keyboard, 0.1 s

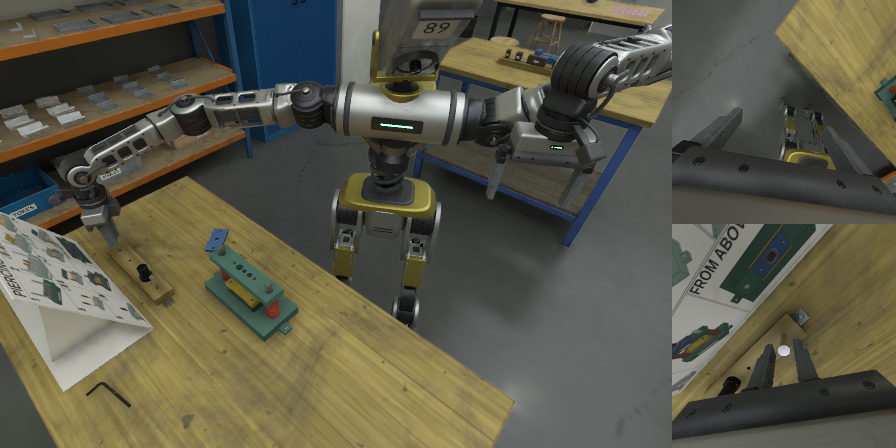R -585 703 717, 0 100 -1, -30 1 95, 26. L 334 388 509, 0 100 0, -98 0 18, 110. Base. Camera 776, 1 67 74, 100 -1 0

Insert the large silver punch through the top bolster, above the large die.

R> f6
